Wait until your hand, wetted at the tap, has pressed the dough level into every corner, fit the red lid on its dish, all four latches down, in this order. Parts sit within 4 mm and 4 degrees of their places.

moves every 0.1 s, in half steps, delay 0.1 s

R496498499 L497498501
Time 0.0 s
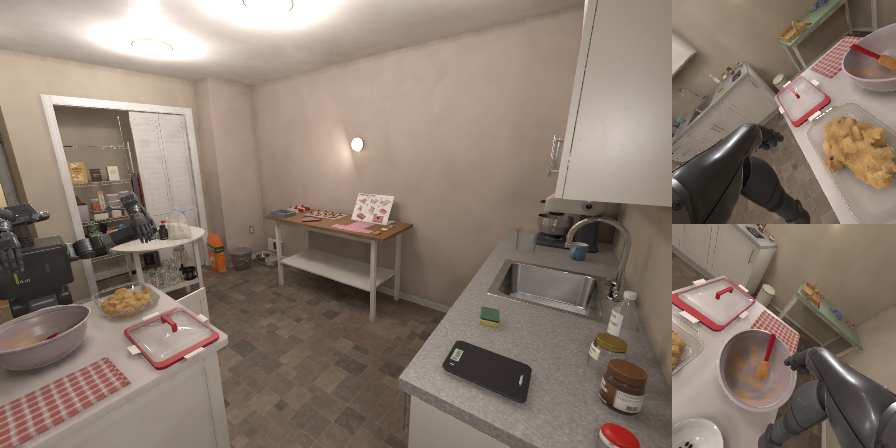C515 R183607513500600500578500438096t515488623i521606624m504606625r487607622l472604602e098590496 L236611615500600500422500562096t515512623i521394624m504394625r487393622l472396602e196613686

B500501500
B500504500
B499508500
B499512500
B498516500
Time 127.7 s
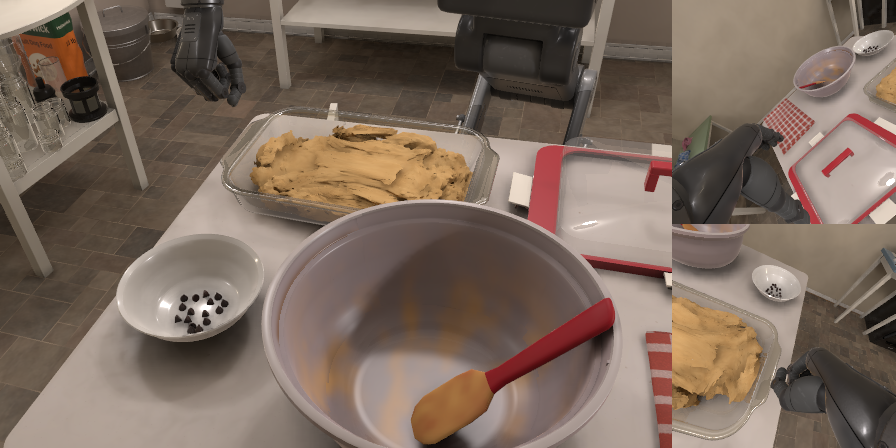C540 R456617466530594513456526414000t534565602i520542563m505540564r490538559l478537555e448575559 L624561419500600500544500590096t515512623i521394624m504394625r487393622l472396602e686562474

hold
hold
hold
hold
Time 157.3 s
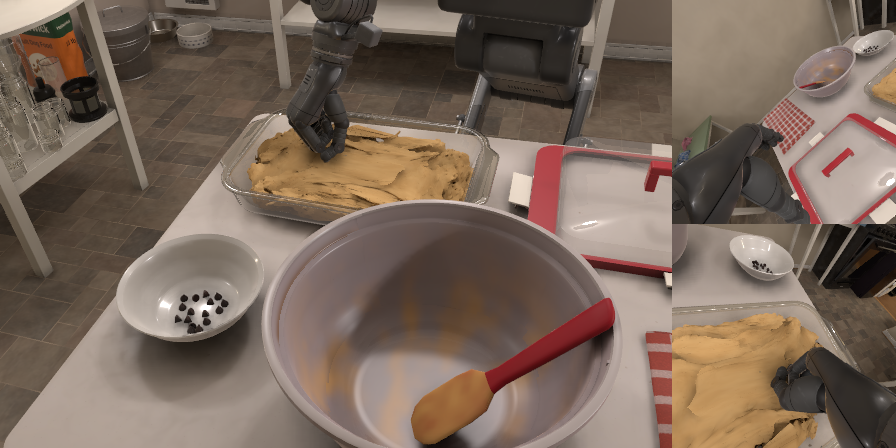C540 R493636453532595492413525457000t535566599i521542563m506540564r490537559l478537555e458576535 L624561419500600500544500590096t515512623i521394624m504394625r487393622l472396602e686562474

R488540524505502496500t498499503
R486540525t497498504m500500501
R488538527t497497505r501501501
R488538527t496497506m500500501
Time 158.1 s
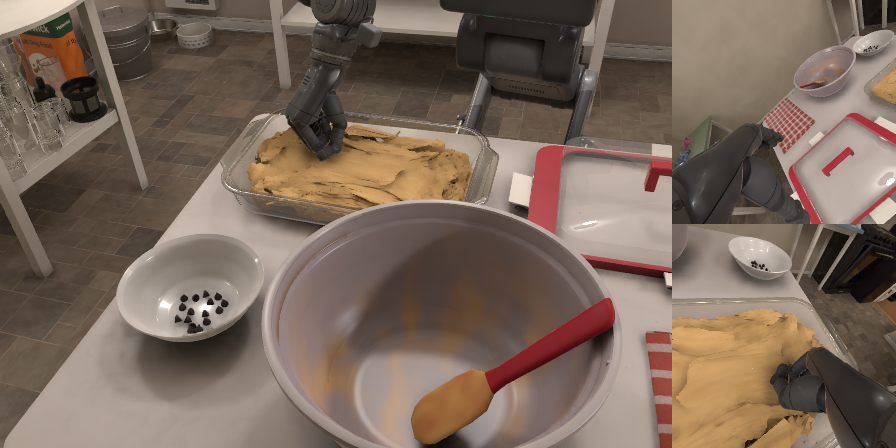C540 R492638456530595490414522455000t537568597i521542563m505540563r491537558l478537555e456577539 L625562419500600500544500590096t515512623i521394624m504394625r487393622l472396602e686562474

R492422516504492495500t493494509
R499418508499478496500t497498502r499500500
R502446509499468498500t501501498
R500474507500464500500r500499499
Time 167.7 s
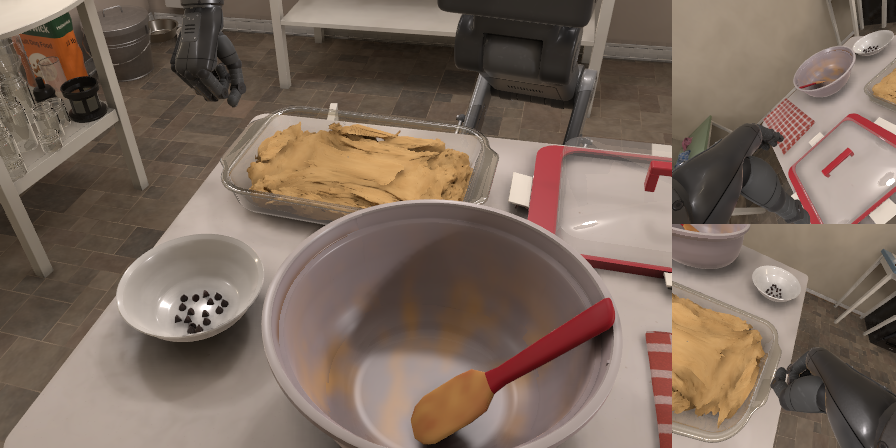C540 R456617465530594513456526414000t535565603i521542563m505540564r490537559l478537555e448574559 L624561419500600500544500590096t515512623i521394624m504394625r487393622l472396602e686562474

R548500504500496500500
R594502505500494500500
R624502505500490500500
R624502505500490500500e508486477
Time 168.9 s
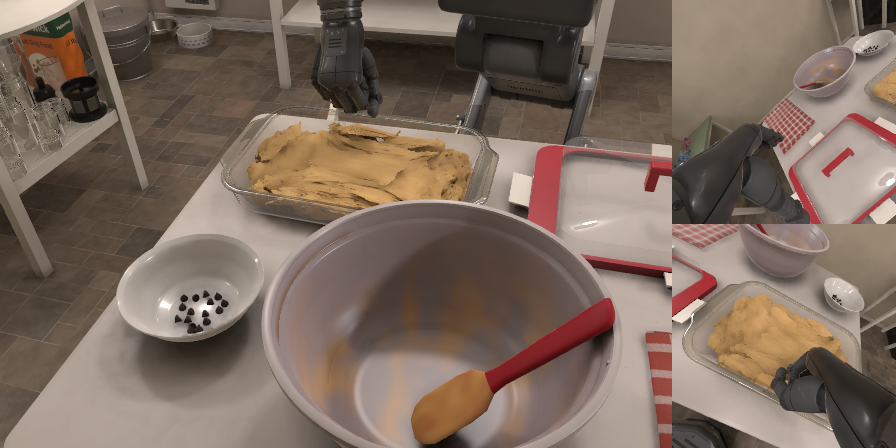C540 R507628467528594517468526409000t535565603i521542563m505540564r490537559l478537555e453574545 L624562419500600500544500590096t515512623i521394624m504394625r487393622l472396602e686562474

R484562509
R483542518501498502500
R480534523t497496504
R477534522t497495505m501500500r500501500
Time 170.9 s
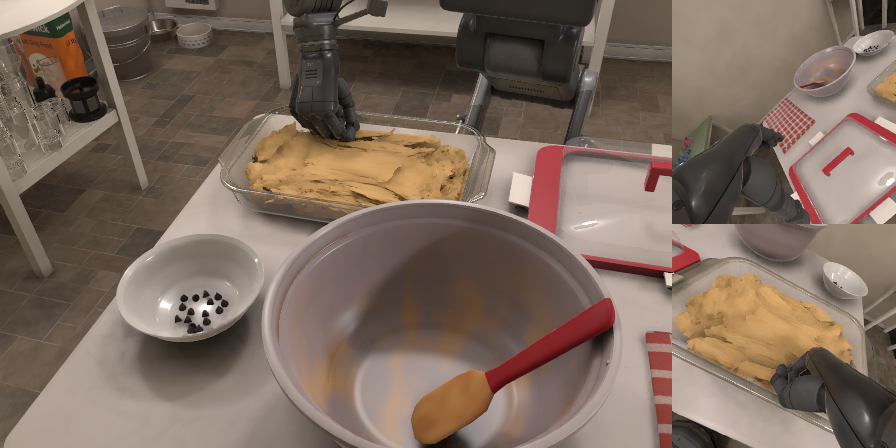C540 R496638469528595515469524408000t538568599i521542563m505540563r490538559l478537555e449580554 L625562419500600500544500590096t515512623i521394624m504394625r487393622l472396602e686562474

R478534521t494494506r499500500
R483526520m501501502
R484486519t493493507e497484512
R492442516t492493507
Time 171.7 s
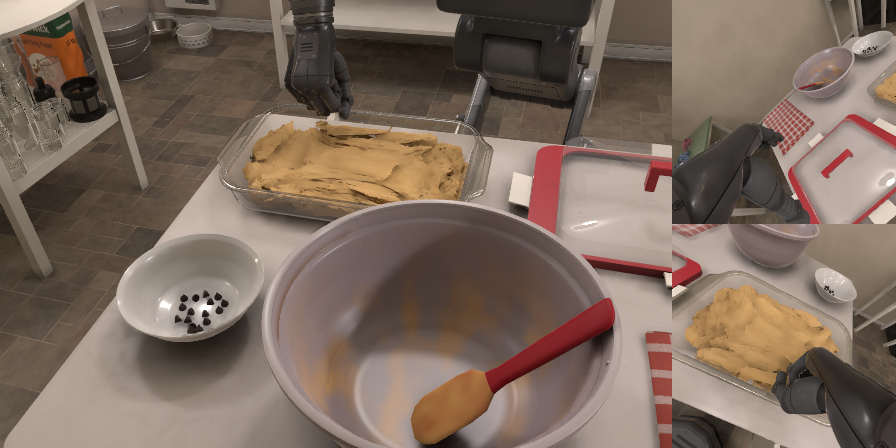C540 R498626471529594516467526409000t531561606i520542563m506540565r490537558l478537555e450574553 L623561420500600500544500590096t515512623i521394624m504394625r487393622l472396602e685562474

R604492459500508500500t502504497e544480412
R600508463500508500500t502502497e550486413
R580538470498506501500t501502498e543504428
R556568481500506500500
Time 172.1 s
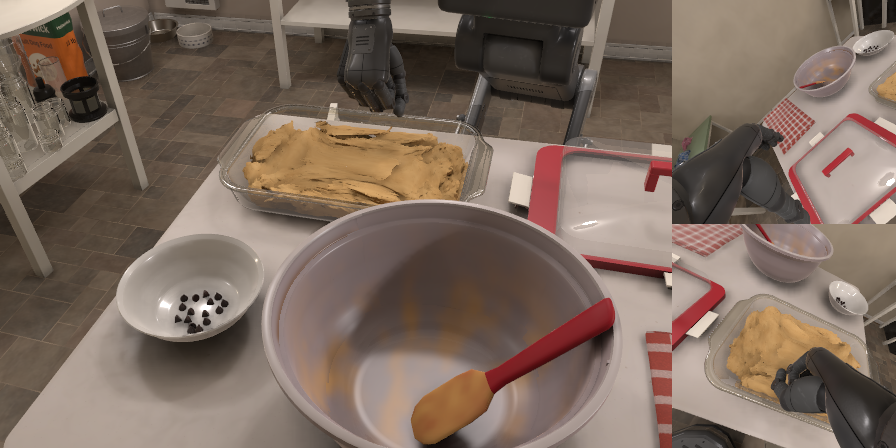C540 R518624462529594515462526411000t534564603i521542563m505540564r491537559l478537555e458570536 L624562419500600500544500590096t515512623i521394624m504394625r487393622l472396602e686562474

R533586490
R519582496499502498500
R513558498
R513538500
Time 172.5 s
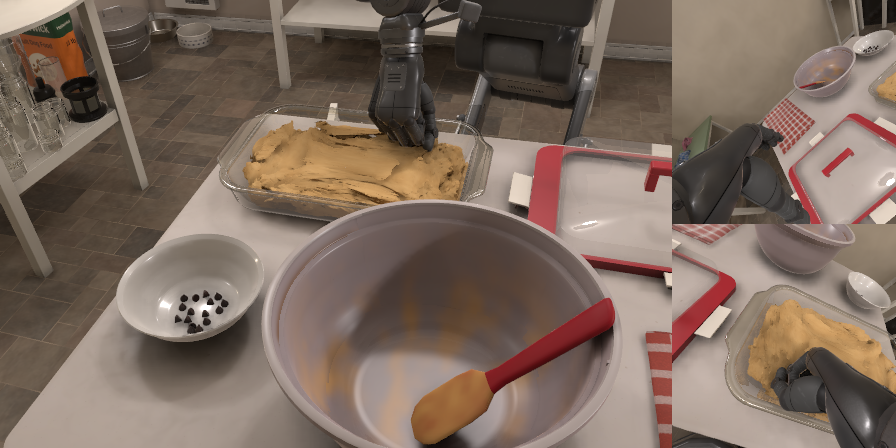C540 R526637459529594514460526412000t534565601i521542563m505540564r491537558l478537555e463576527 L624561419500600500544500590096t515512623i521394624m504394625r487393622l472396602e686562474

R516536501r499501501
R520534500
R520534500t500500502r499501502
R520532500
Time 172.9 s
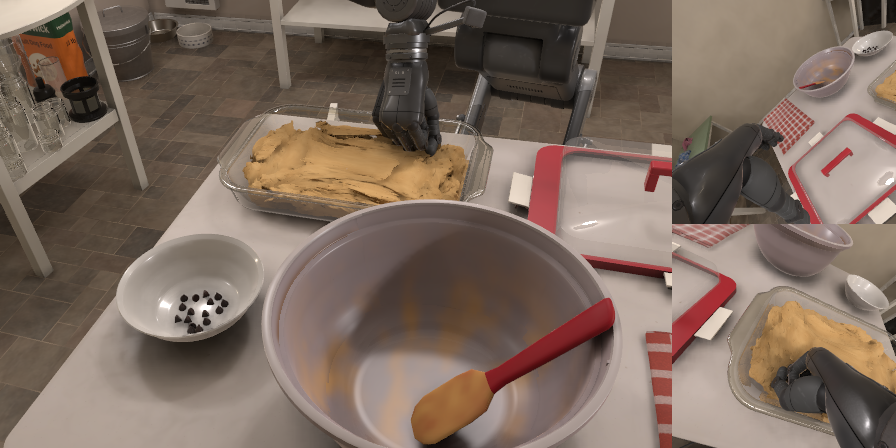C540 R527638458528595511459522412000t534566600i521542563m505540563r490537557l478537555e464577526 L624561420500600500544500590096t515512623i521394624m504394625r487393622l472396602e686562474

Rt501499503m500501501
R515524504
R514484505t501499504r499501503
R512446503
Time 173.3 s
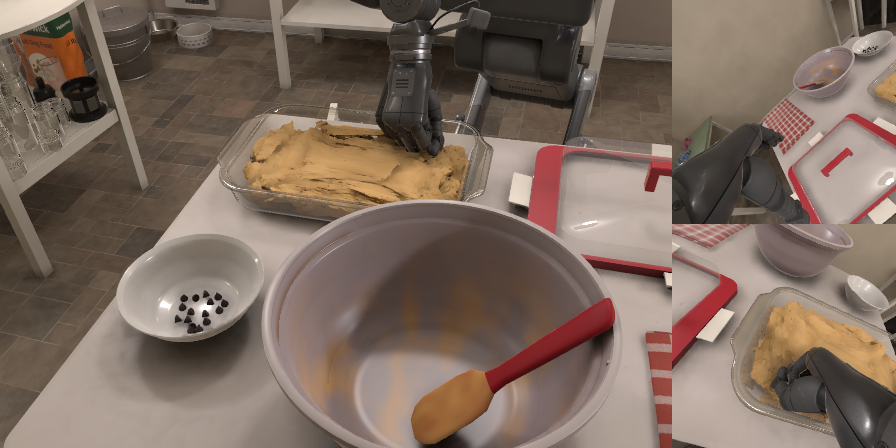C540 R528638458528595511458522412000t534566600i521542563m506540563r490537558l478537555e465577525 L624561420500600500544500590096t515512623i521394624m504394625r487393622l472396602e686562474

R511442502t502499504r500501502
R502462503t501500500r501500499
Rt500501498
Rt499501498
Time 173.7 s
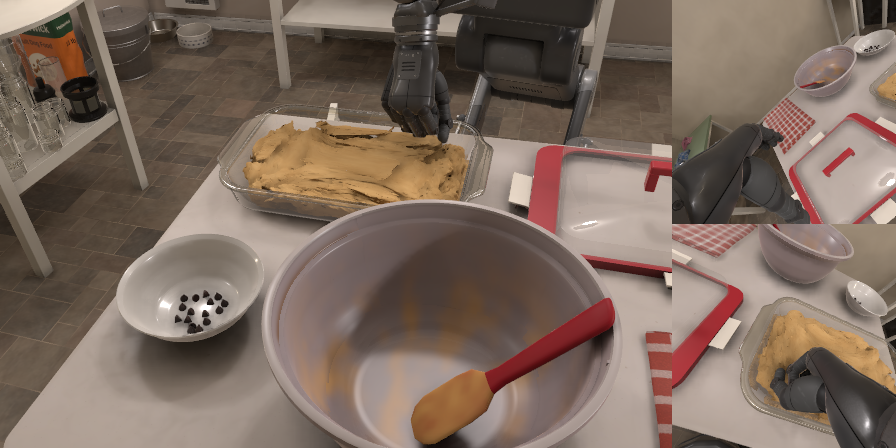C540 R531631457529595514460526412000t535564605i521542563m505541564r490538560l478537555e466573525 L625562419500600500544500590096t515512623i521394624m504394625r487393622l472396602e686562474

Rt499501498
hold
hold
hold
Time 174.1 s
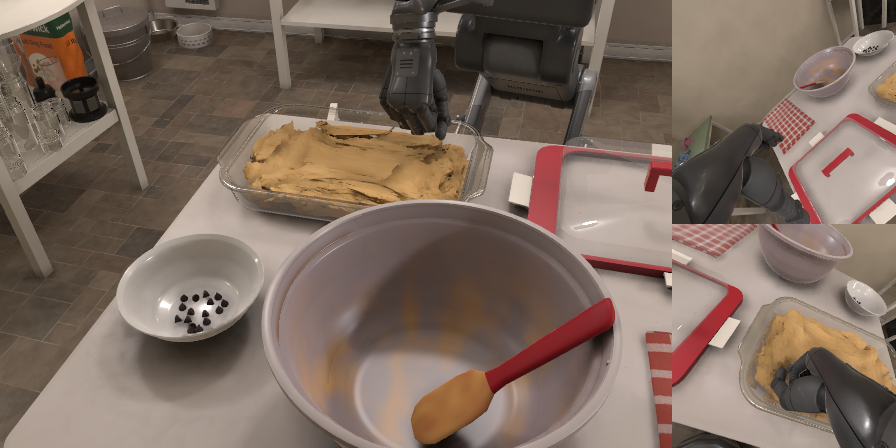C540 R530630458530594514460526412000t535565602i521542563m505541564r490538559l478537555e465573525 L624561419500600500544500590096t515512623i521394624m504394625r487393622l472396602e686562474

R497498502
hold
hold
hold
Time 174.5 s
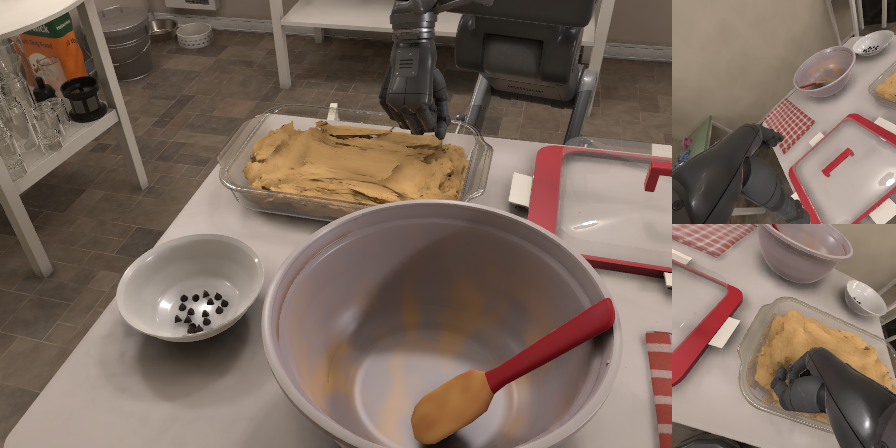C540 R530630458530594514460526412000t535565602i521542563m505541564r490538559l478537555e465573525 L624561419500600500544500590096t515512623i521394624m504394625r487393622l472396602e686562474

hold
hold
hold
R502472503
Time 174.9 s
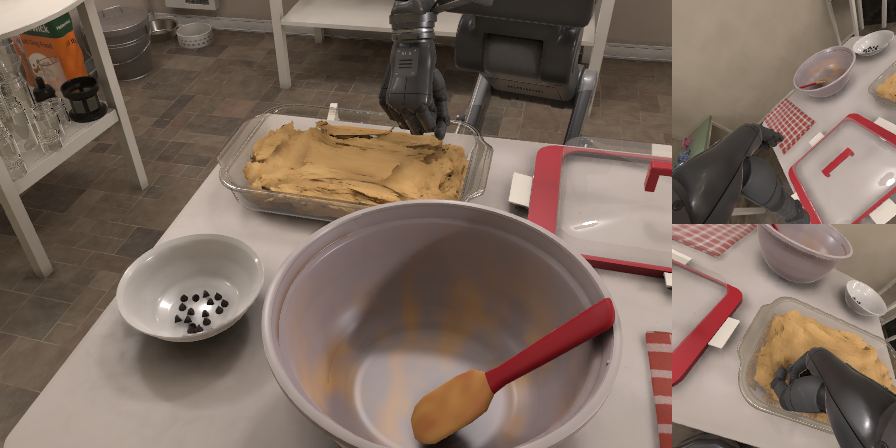C540 R530630458530594514460526412000t535565602i521542563m505541564r490538559l478537555e465573525 L624561419500600500544500590096t515512623i521394624m504394625r487393622l472396602e686562474

R506458501500502500500
R508492497e510492490
R508554497500502500500e509522486
R509588498500502500500e506538485
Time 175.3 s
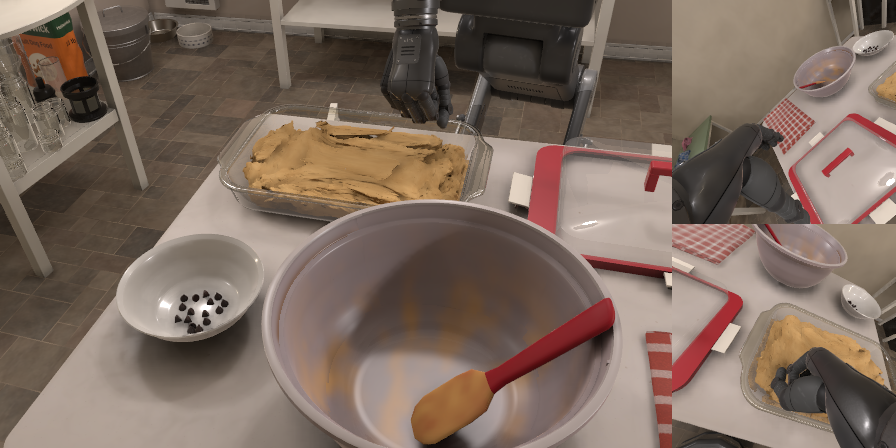C540 R531626457530594514459526412000t535565602i521542563m505541564r490538559l478537555e466570525 L624561419500600500544500590096t515512623i521394624m504394625r487393622l472396602e686562474

R508582501e506542485
R512552503
R516538508
R519536508
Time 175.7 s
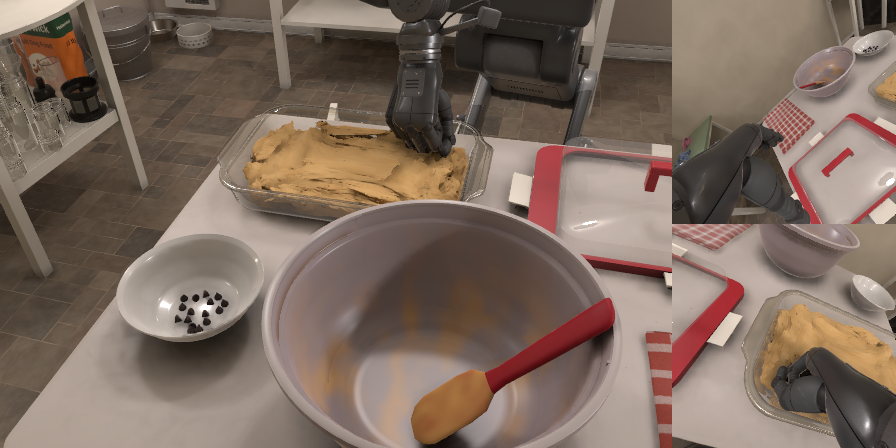C540 R532638456530595511458524412000t534566599i521542563m505540564r490538559l478537555e467576523 L624561420500600500544500590096t515512623i521394624m504394625r487393622l472396602e686562474

R522534509t500499504
R523534510
R521534512m500500501r499500500
R521534512t500498505
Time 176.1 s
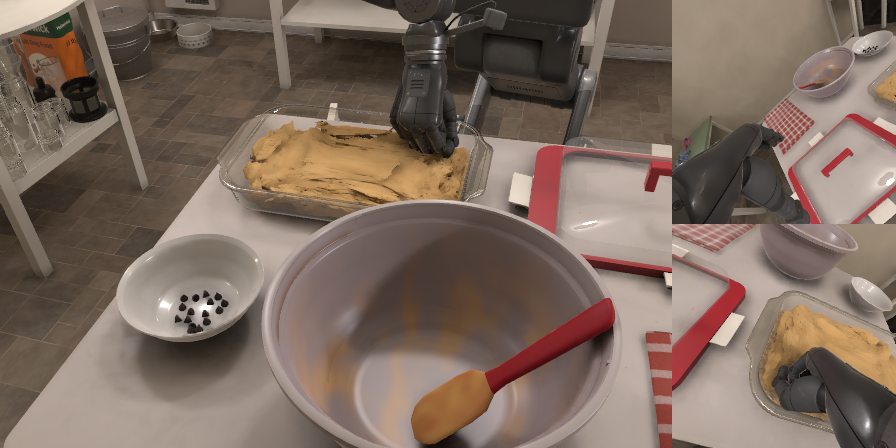C540 R534639456528595510457522412000t534567598i521542563m505540564r491538559l478537555e468576521 L624561420500600500544500590096t515512623i521394624m504394625r487393622l472396602e686562474

R518526511t501497506r499499499
R516486511t501497507
R512442509509498496500
R490418497505508496500t501496507
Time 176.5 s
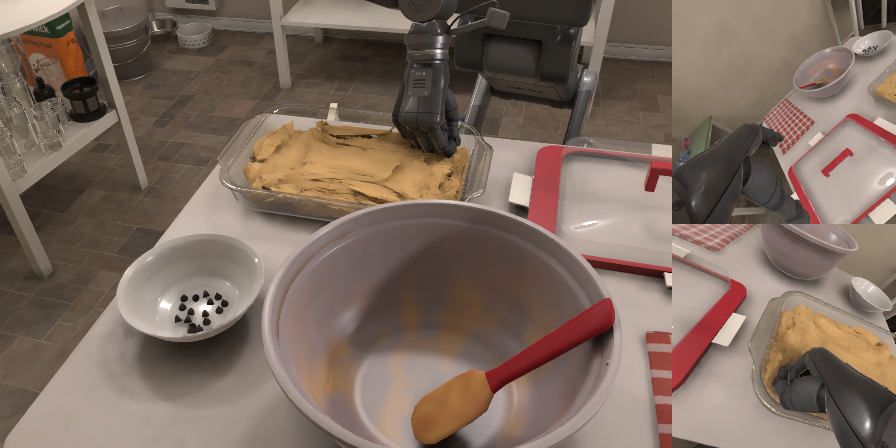C540 R534638457529595511457523413000t534567599i521542563m506540564r490538559l478537555e468576521 L624561420500600500544500590096t515512623i521394624m504394625r487393622l472396602e686563474

R462414486502520499500t501496504m500500499
R442440479502530499500r501501500
R436470475502534499500t500501497
R438490474500538500500t500503496
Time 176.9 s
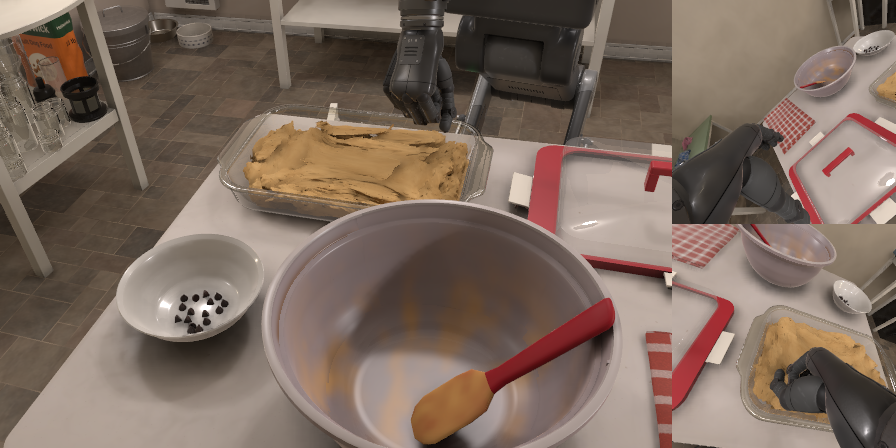C540 R530624454531595510448525419000t535563606i520542563m506540564r490537558l478537555e468569523 L625561419500600500544500590096t515512623i521394624m504394625r487393622l472396602e686562474

R441498474500540500500
R444502475500540500500
R446512478500538500500
R456538481500532500500
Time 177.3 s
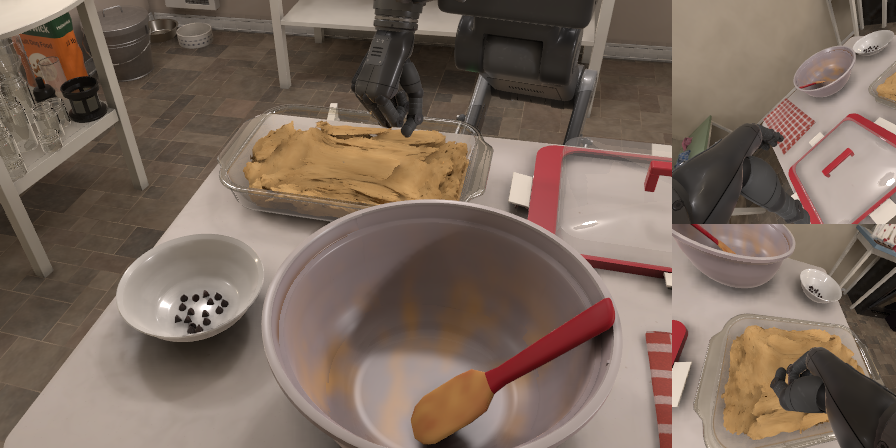C540 R518623449533594502429526435000t535565603i520542563m506540564r490538558l478537555e467569524 L624561419500600500544500590096t515512623i521394624m504394625r487393622l472396602e686562474

R466566485500524500500e504528489
R486582491500514500500e504534489
R502580499
R512558503
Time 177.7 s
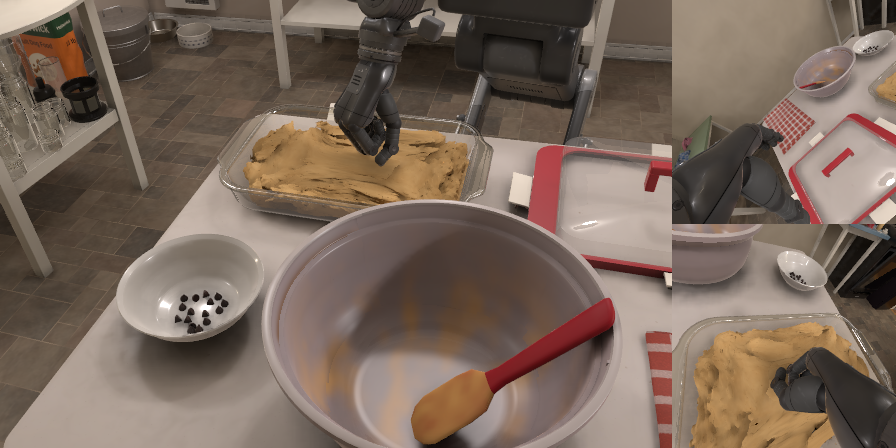C540 R511634445533594497419527448000t535565603i520542563m506540564r490538558l478537555e467573523 L624561419500600500544500590096t515512623i521394624m504394625r487393622l472396602e686562474

R515546506t499499502
R518542504m500500501
R521540504t499498505
R522540506r499499500
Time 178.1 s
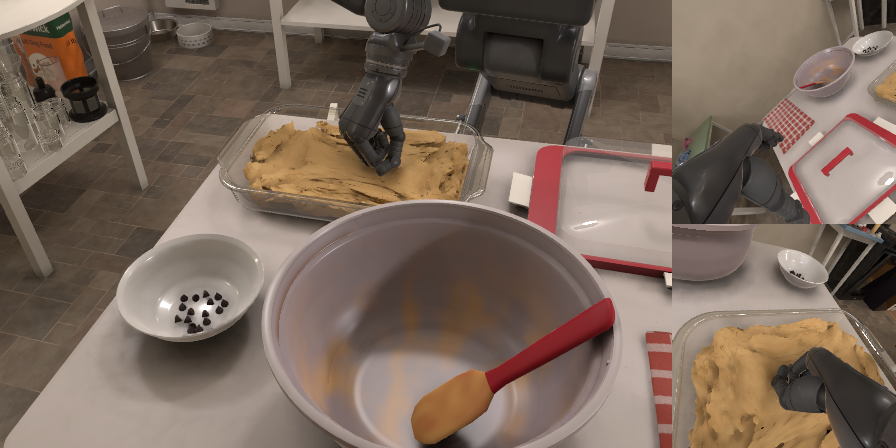C540 R513637444531595493418523448000t535567597i521542563m505540563r490538558l478537555e468575521 L624561420500600500544500590096t515512623i521394624m504394625r487393622l472396602e686562474

R522540506t499497506
Rt499497507
R518530507t499496508m500501501
R516490508t499495508
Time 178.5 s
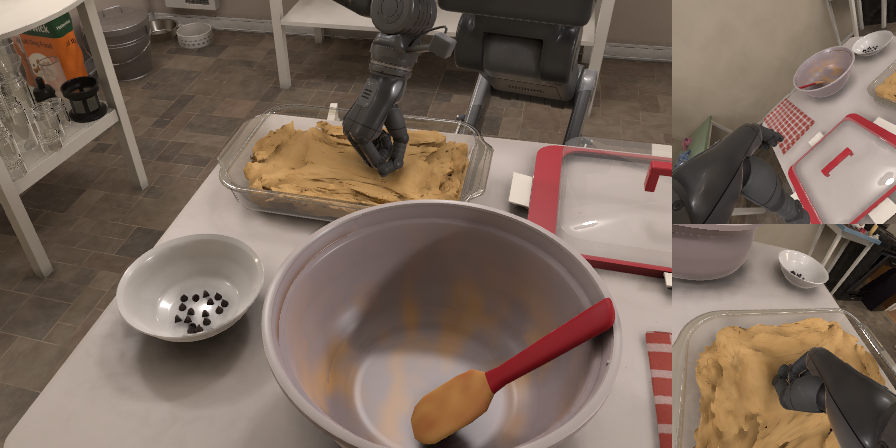C540 R514637444530595493417522448000t534568597i521542563m505540563r490537559l478537555e469575520 L624561420500600500544500590096t515512623i521394624m504394625r487393622l472396602e686562474

R519448506t499494509
R534422492504502495500t498493509
R546416478500508497500t499498503
R562448466500516500500t500501498
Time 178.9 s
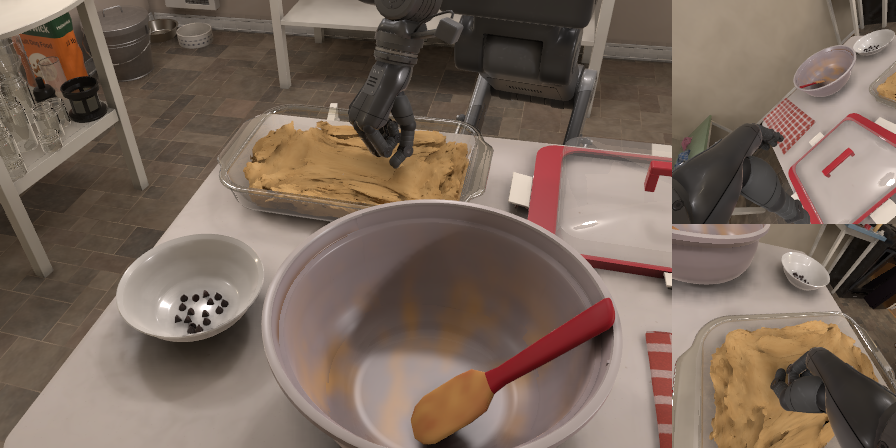C540 R517630443532595496418525449000t534563605i520542563m505541564r490537559l478537555e471571519 L624562419500600500544500590096t515512623i521394624m504394625r487393622l472396602e686562474

R567488460500520500500t501502497
R555536466500516500500t501502497
R533570480499510498500t500502498
R515582496t500502498
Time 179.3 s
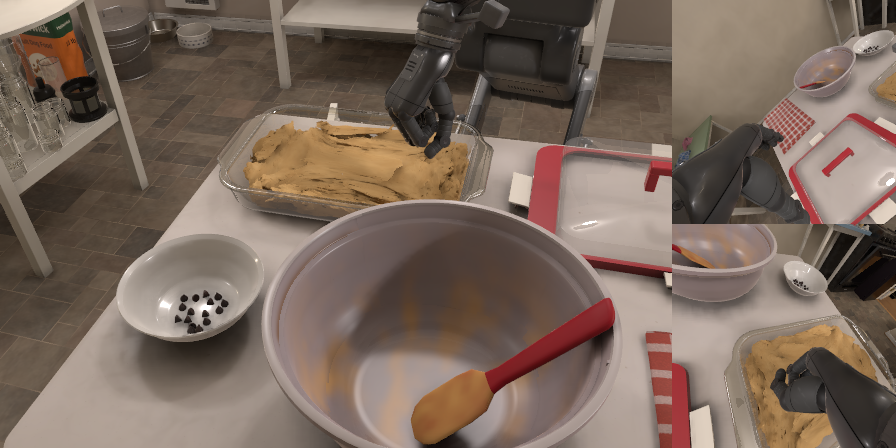C540 R529626436532595492413526458000t534564604i520542563m505541564r490537559l478537555e483569510 L624561419500600500544500590096t515512623i521394624m504394625r487393622l472396602e686562474

R509574506499502498500
R513550510
R512542513
R517540512m500499500
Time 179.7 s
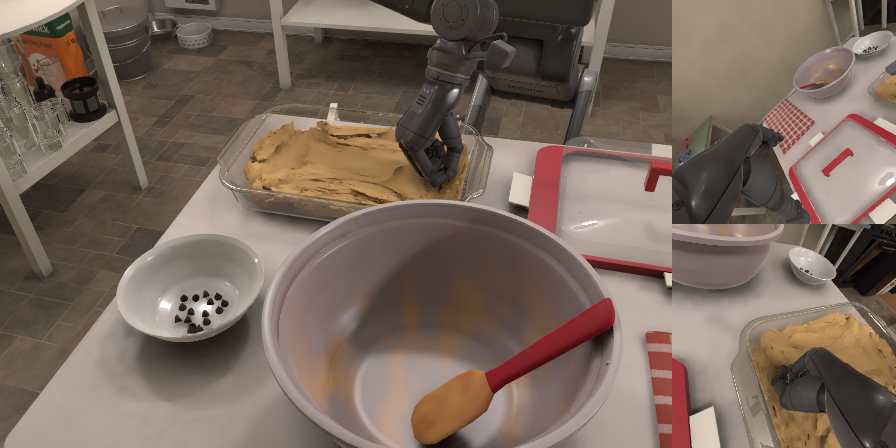C540 R532637435531594489412525460000t535567598i521542563m505541564r490537559l478537555e485575508 L624561420500600500544500590096t515512623i521394624m504394625r487393622l472396602e686562474

R518538514t498497505m500499499
R519536516r501501500
R520536517t497496506
Rt497495507
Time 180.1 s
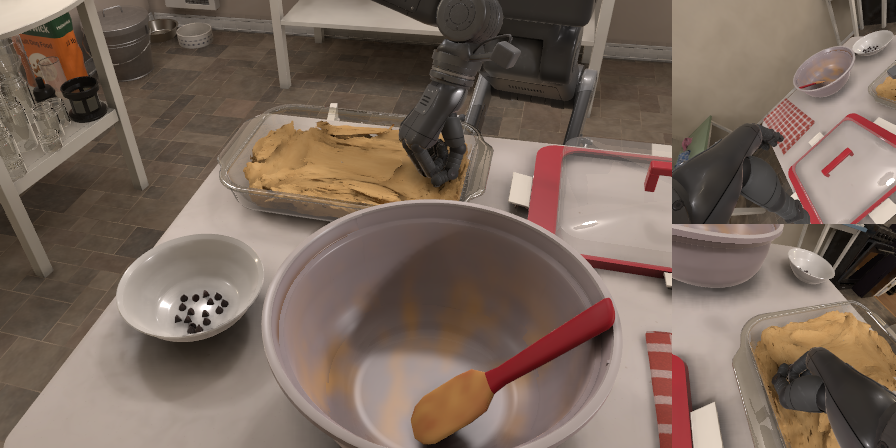C540 R533637436530595488411523460000t535569596i521542563m505540564r490537559l478537555e485575508 L624561420500600500544500590096t515512623i521394624m504394625r487393622l472396602e686562474

R518528514t497494508
R517488512t497493509
R517448512t496493510
R514444509t496492511
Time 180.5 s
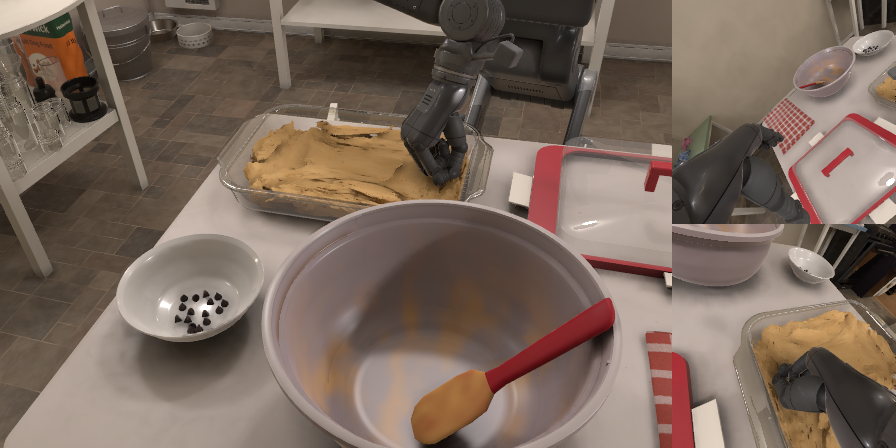C540 R533637437530595490411524460000t535569597i521542563m505540564r491538559l478537555e486575507 L624562419500600500544500590096t515512623i521394624m504394625r487393622l472396602e686562474

Rt498495506
R498490507t501501499
Rt502503497
Rt502503497
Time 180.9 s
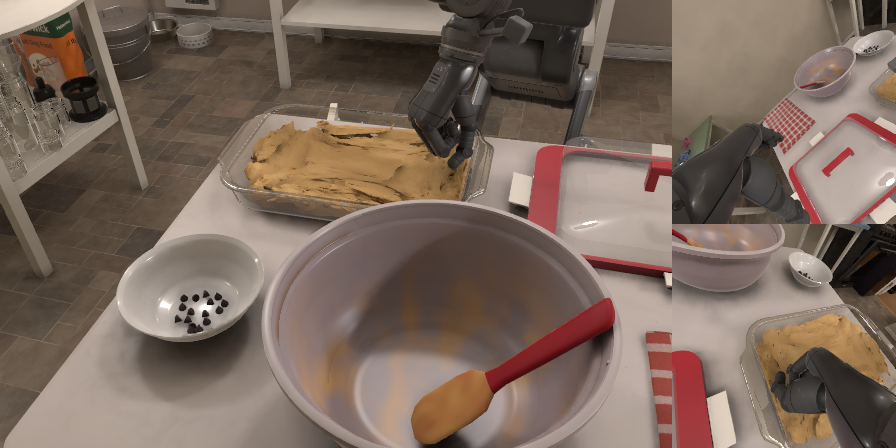C540 R536630438532594491412526460000t532561607i520542563m505540563r491538559l478537555e486571508 L625561419500600500544500590096t515512623i521394624m504394625r487393622l472396602e686562474

Rt501503497
hold
hold
Rt500501498
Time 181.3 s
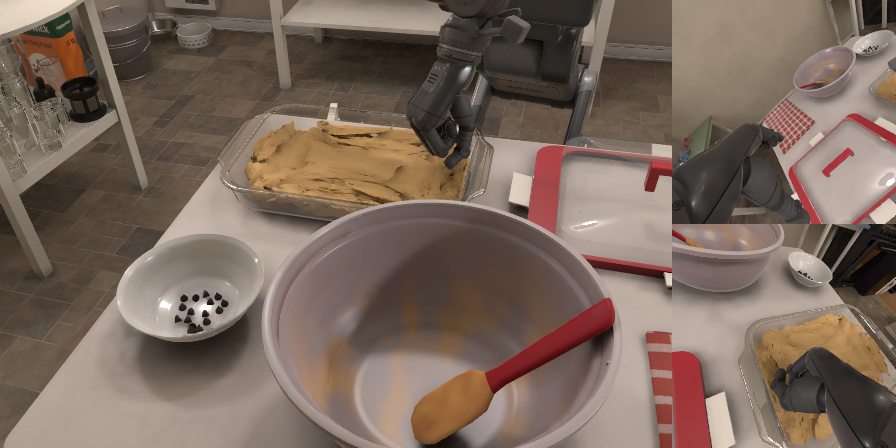C540 R535630438532594491412526460000t534564604i521542563m505540563r491538559l478537555e486571508 L624561419500600500544500590096t515512623i521394624m504394625r487393622l472396602e686562474

R499500506
R496506531500498500500
R492518559t500501499
R495544556500498500500
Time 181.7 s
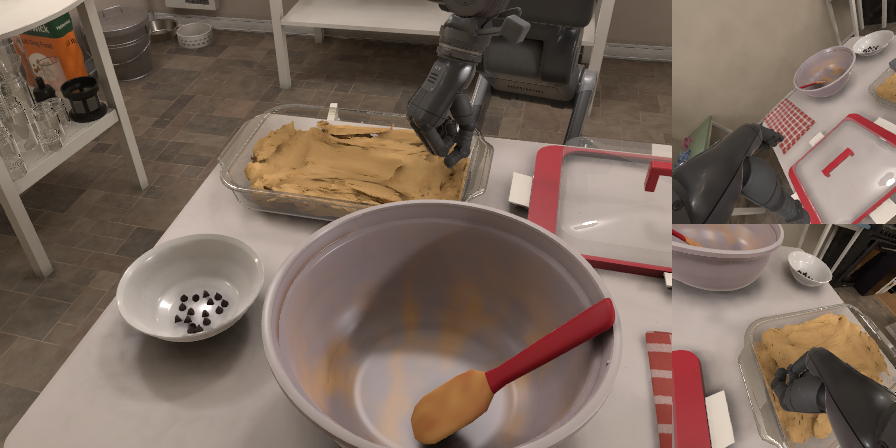C540 R535630439532594491412526460000t534564602i521542563m505540563r491538559l478537555e485571508 L624561419500600500544500590096t515512623i521394624m504394625r487393622l472396602e686562474

R502568533
R511562512
R516546511
R517536510t499498505
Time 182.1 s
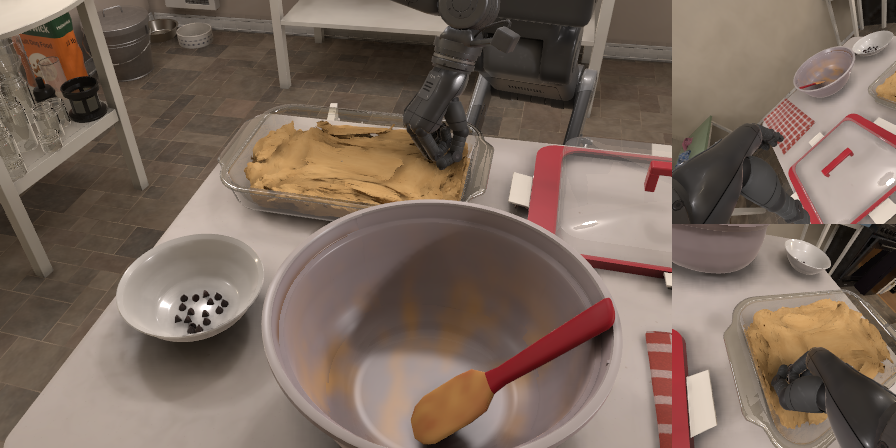C540 R535638446532594490412525458000t535568596i521542563m505540563r491538559l478537555e481574510 L624561420500600500544500590096t515512623i521394624m504394625r487393622l472396602e686562474

R518536511r499499500
R521534512t498496507m500501500
R522534513t498495509l501501499
Rt497494510
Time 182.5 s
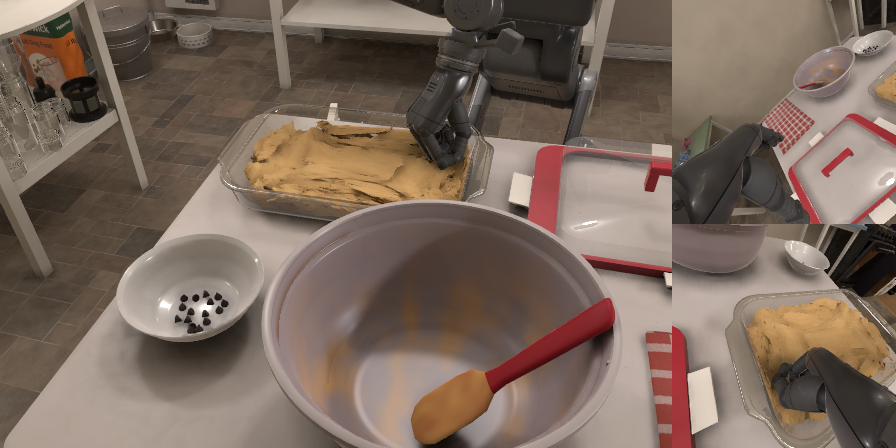C540 R536638447530595489412523459000t535570595i521542563m505540564r490537559l478537555e482575510 L624561420500600500544500590096t515512623i521394624m504394625r487393622l472396602e686562474

R521528512t497493511
R518492511t497492511e508488497
R516448508t496491512m500499500
R493422490503494498500t496490512l500499500
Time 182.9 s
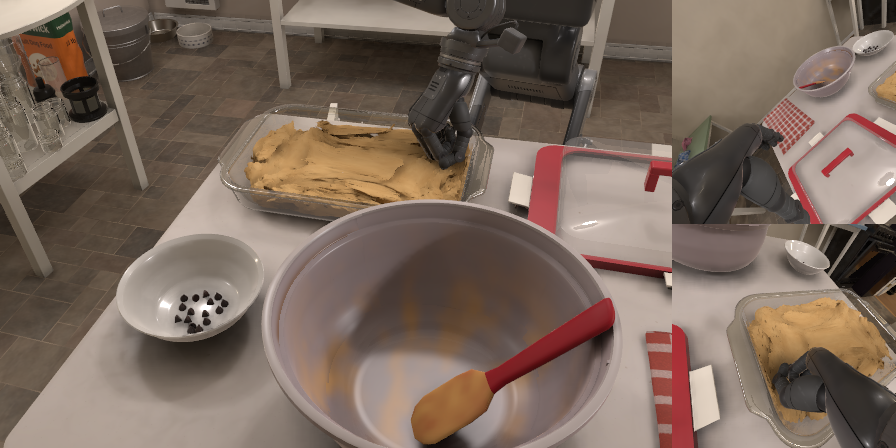C540 R537637447531595490412524459000t535570596i521542563m505541564r490537559l478538554e482574510 L624562419500600500544500590096t515512623i521394624m504394625r487393622l472396602e686562474

R459418468502490499500t497492508
R427444450502486499500t501500499
R414470439500482497500t502504495r500501500
R411492434499478498500t503505494
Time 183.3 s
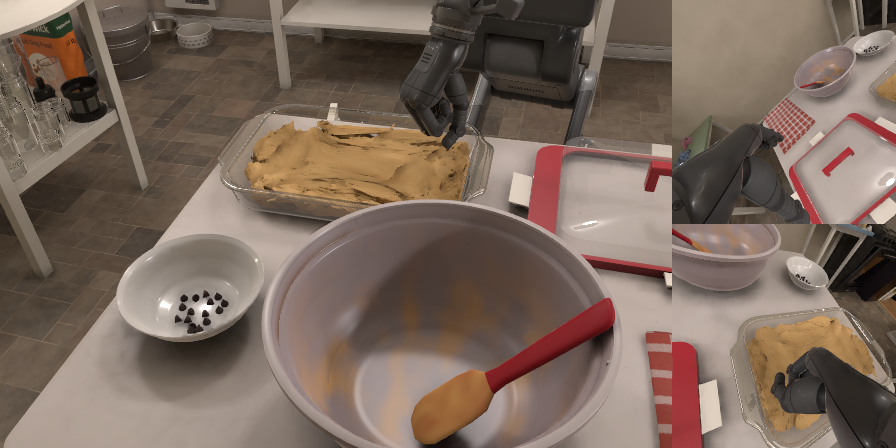C540 R532624442532595494415526454000t532560608i520542563m505540564r490537559l478537554e481567512 L625561420500600500544500590096t515512623i521394624m504394625r487393622l472396602e686562474

R412506436497478500500
R429534448498480501500t501502498
R451564464498486501500
R478582481
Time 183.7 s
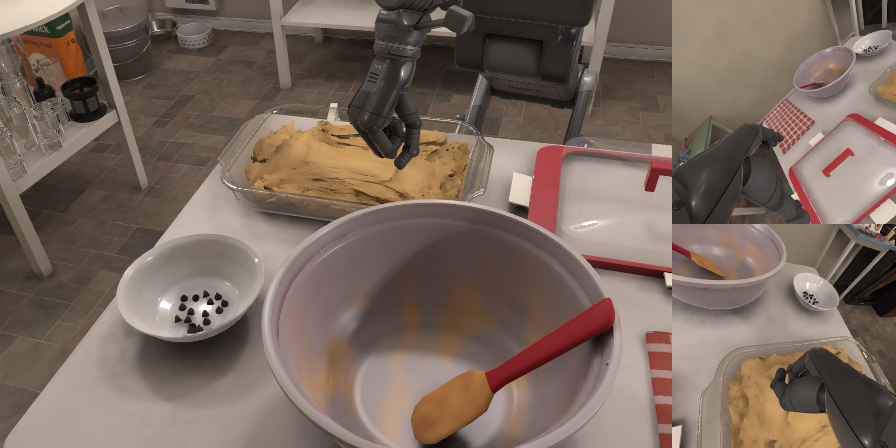C540 R515626430533594498422526443000t535564603i521542563m505540564r490538559l478537554e477571514 L624561419500600500544500590096t515512623i521394624m504394625r487393622l472396602e686562474

R498582491
R513560498
R516546501
R517540500t499499503m500501501
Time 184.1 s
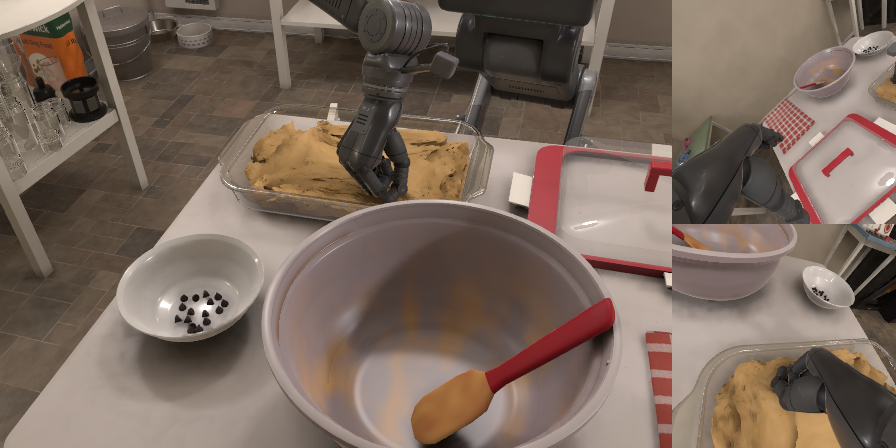C540 R513637427532595497424524440000t535566599i521542563m505540563r490538559l478537554e478578513 L624561420500600500544500590096t515512623i521394624m504394625r487393622l472396602e686562474

R520538500
R520538500
R521538502
Rt499497506
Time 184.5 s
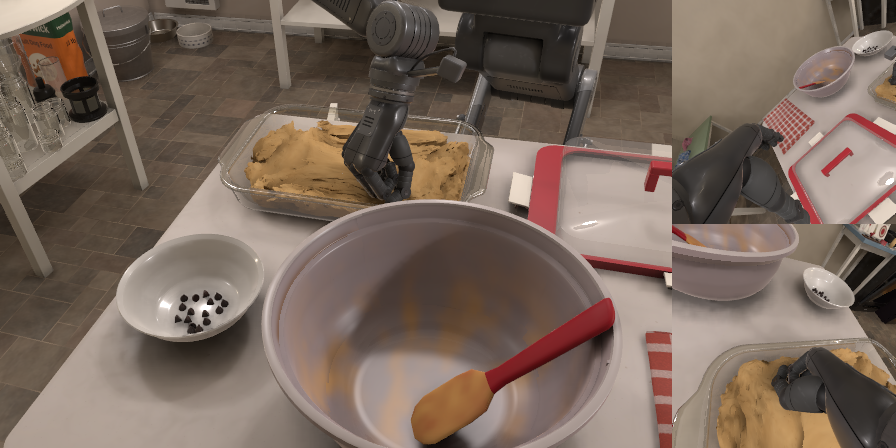C540 R514637426531595496423522440000t535567598i521542563m505540563r490538559l478537554e479578512 L624561420500600500544500590096t515512623i521394624m504394625r487393622l472396602e686562474

R517530502m500501502r500499500
R515494504t498497506
R518452504t498496507m500502502
R544450499t499495508
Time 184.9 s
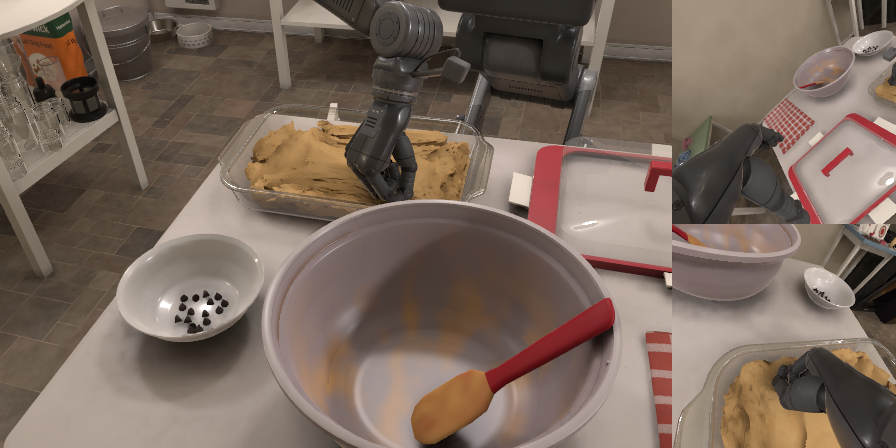C540 R515637426531595497423523441000t534568599i521542563m506540564r490537559l478537554e480578511 L624561420500600500544500590096t515512623i521394624m504394625r487393622l472396602e686562474

R568472497t500497504m500500499
R564530499t501501499m500499499r500501500
R535566496t501502497
R512566496
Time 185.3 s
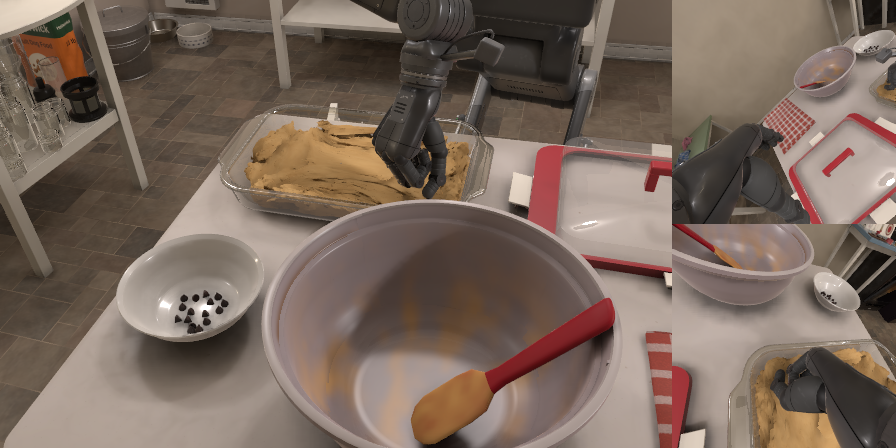C540 R526633425532595499424525440000t534563606i520542563m505541564r490537559l478537554e485575507 L625561419500600500544500590096t515512623i521394624m504394625r487393622l472396602e686562474

R506546498t499500500
R508540497t499499502
R512540496
R512538496
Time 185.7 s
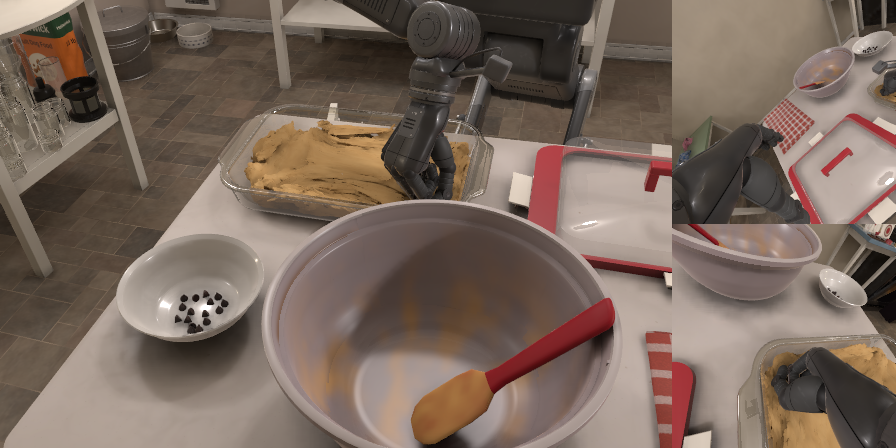C540 R528638424532595496424523440000t535567598i521542563m505540563r490538559l478537554e487578506 L624561420500600500544500590096t515512623i521394624m504394625r487393622l472396602e686562474

R513538498
hold
R510532500t499498505
R508494501t499498506m500501502
